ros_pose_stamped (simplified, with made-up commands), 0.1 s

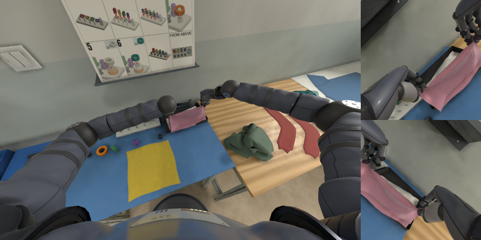R 629 -136 158, 5 4 -100, 87 49 6, 0, tips 11 44 123, 22 51 126, 4 57 124, -12 48 122, -27 50 109. L 565 51 150, 5 -1 -100, -99 -16 -5, 0, tips 16 -53 119, 23 -56 125, 4 -54 123, -12 -52 122, -28 -54 109. Base. Head 0 52. Camera 125 0 661, 62 0 -79, 0 -100 0
right_pose: {position: {x: 0.6291, y: -0.1361, z: 0.1578}, orientation: {x: 0.506, y: 0.862, z: 0.029, w: 0.010}}
right_gripper: {position: 0.0000}
right_thumb: {thumb_x: 0.0113, thumb_y: 0.0439, thumb_z: 0.1232}
right_index: {index_x: 0.0220, index_y: 0.0514, index_z: 0.1260}
right_middle: {middle_x: 0.0037, middle_y: 0.0570, middle_z: 0.1242}
right_ring: {ring_x: -0.0125, ring_y: 0.0482, ring_z: 0.1219}
right_little: {little_x: -0.0275, little_y: 0.0496, little_z: 0.1094}
left_pose: {position: {x: 0.5648, y: 0.0505, z: 0.1501}, orientation: {x: -0.761, y: 0.649, z: -0.022, w: 0.014}}
left_gripper: {position: 0.0000}
left_thumb: {thumb_x: 0.0156, thumb_y: -0.0532, thumb_z: 0.1186}
left_index: {index_x: 0.0230, index_y: -0.0561, index_z: 0.1251}
left_middle: {middle_x: 0.0042, middle_y: -0.0543, middle_z: 0.1231}
left_ring: {ring_x: -0.0122, ring_y: -0.0520, ring_z: 0.1216}
left_little: {little_x: -0.0276, little_y: -0.0540, little_z: 0.1094}
base: {forward: 0.0000, left: 0.0000, turn_left: 0.000}
head: {pan: 0.000, tilt: 0.907}

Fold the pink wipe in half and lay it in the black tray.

right_pose: {position: {x: 0.6331, y: -0.1343, z: 0.1486}, orientation: {x: 0.506, y: 0.862, z: 0.024, w: 0.008}}
right_thumb: {thumb_x: 0.0191, thumb_y: 0.0723, thumb_z: 0.1091}
right_index: {index_x: 0.0187, index_y: 0.0305, index_z: 0.1164}
right_middle: {middle_x: 0.0041, middle_y: 0.0518, middle_z: 0.1219}
right_ring: {ring_x: -0.0125, ring_y: 0.0489, ring_z: 0.1220}
right_little: {little_x: -0.0274, little_y: 0.0495, little_z: 0.1094}
left_pose: {position: {x: 0.5699, y: 0.0525, z: 0.1399}, orientation: {x: -0.761, y: 0.649, z: -0.018, w: 0.011}}
left_thumb: {thumb_x: 0.0191, thumb_y: -0.0679, thumb_z: 0.1101}
left_index: {index_x: 0.0202, index_y: -0.0406, index_z: 0.1183}
left_middle: {middle_x: 0.0047, middle_y: -0.0509, middle_z: 0.1213}
left_ring: {ring_x: -0.0123, ring_y: -0.0520, ring_z: 0.1216}
left_little: {little_x: -0.0275, little_y: -0.0540, little_z: 0.1094}
head: {pan: 0.001, tilt: 0.907}
